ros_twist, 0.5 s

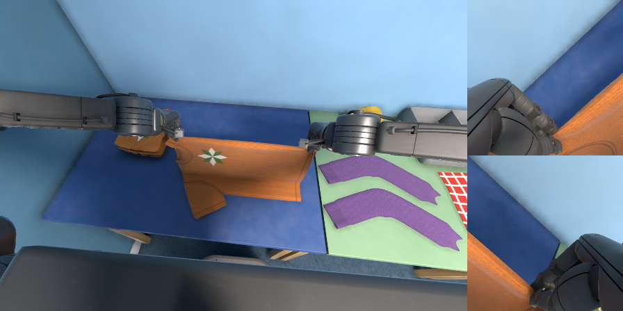R 451 -184 965, 0 0 -100, 100 -4 0, 0, tips 13 32 104, 18 42 106, 3 41 105, -11 38 102, -23 40 92. L 462 200 966, 0 0 -100, -100 3 0, 1, tips 13 -30 105, 18 -42 106, 5 -44 106, -11 -38 103, -24 -40 92. Base. Head 4 57. Camera 123 6 1411, 54 4 -84, 8 -100 0

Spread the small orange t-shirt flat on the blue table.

right_twist: {linear: {x: -0.004, y: 0.001, z: 0.004}, angular: {x: 0.00, y: 0.00, z: 0.00}}
right_gripper: {position: 0.000}
right_thumb: {thumb_x: 0.000, thumb_y: 0.000, thumb_z: 0.000}
right_index: {index_x: 0.000, index_y: 0.000, index_z: 0.000}
right_middle: {middle_x: 0.000, middle_y: 0.000, middle_z: 0.000}
right_ring: {ring_x: 0.000, ring_y: 0.000, ring_z: 0.000}
right_little: {little_x: 0.000, little_y: 0.000, little_z: 0.000}
left_twist: {linear: {x: -0.003, y: 0.000, z: 0.002}, angular: {x: 0.00, y: 0.00, z: 0.00}}
left_gripper: {position: 0.000}
left_thumb: {thumb_x: 0.000, thumb_y: 0.000, thumb_z: 0.000}
left_index: {index_x: 0.000, index_y: 0.000, index_z: 0.000}
left_middle: {middle_x: 0.000, middle_y: 0.000, middle_z: 0.000}
left_ring: {ring_x: 0.000, ring_y: 0.000, ring_z: 0.000}
left_little: {little_x: 0.000, little_y: 0.000, little_z: 0.000}
cmd_vel: {linear: {x: 0.000, y: 0.000}, angular: {z: 0.000}}
head: {pan: 0.00, tilt: 0.00}
